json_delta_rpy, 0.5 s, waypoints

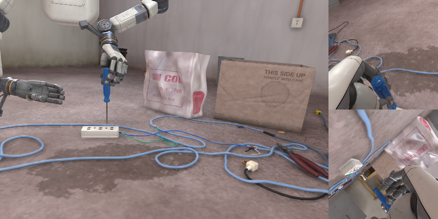R 391 -26 122, 74 67 3, -64 72 -28, 50, tips 15 14 124, 21 79 125, 4 79 125, -12 80 122, -27 82 109. L 432 160 200, 24 -24 -94, -82 -56 -7, 12, tips 16 -33 124, 21 -59 126, 5 -61 124, -13 -52 122, -28 -55 109. Camera 1246 157 329, -93 25 -26, 24 97 7

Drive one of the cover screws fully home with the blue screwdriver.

{"right": {"position": {"x": 0.0, "y": 0.1, "z": 0.1}, "thumb": {"thumb_x": 0.0, "thumb_y": -0.2, "thumb_z": 0.2}, "index": {"index_x": 0.0, "index_y": 0.2, "index_z": 0.0}, "middle": {"middle_x": 0.0, "middle_y": 0.2, "middle_z": 0.0}, "ring": {"ring_x": 0.0, "ring_y": -0.2, "ring_z": 0.0}}, "left": {"position": {"x": 3.6, "y": 2.4, "z": -1.9}, "rotation": {"roll": 0.5, "pitch": -0.5, "yaw": 59.2}, "grip": 0.01, "thumb": {"thumb_x": 2.0, "thumb_y": -28.3, "thumb_z": -11.5}, "index": {"index_x": -1.6, "index_y": 18.4, "index_z": -7.8}, "middle": {"middle_x": 0.6, "middle_y": 15.6, "middle_z": -8.4}, "ring": {"ring_x": 0.0, "ring_y": 0.2, "ring_z": 0.0}, "little": {"little_x": -0.3, "little_y": -0.8, "little_z": 0.0}}}
